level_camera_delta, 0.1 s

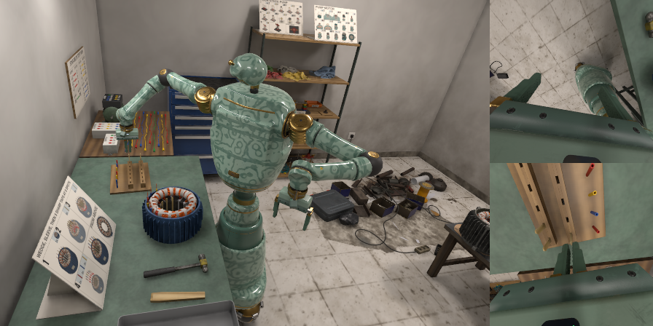R -551 849 1525, 0 100 0, -95 0 -33, 7. L 251 732 900, 0 100 1, -87 -1 49, 110. Base. Camera 1772, 6 49 87, 99 -11 0

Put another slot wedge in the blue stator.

R500501499500500500502 L500500500 B500500500
